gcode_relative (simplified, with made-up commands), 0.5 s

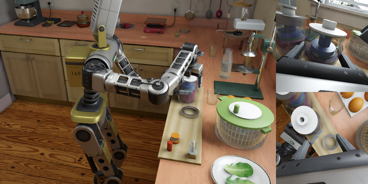R 505 -8 1084, 15 27 -95, 88 -48 0, 87. L 504 76 1008, 99 14 -8, 14 -99 0, 100. Base. Camera 334 -1221 1703, -7 87 -49, 100 9 0

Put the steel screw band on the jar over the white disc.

T1 G91 G1 X5.8 Y-49.3 Z-77.7 A-13.3 B7.2 C7.6 S110.0
T2 G91 G1 X0.0 Y0.0 Z0.0 A0.0 B0.0 C0.0 S89.6
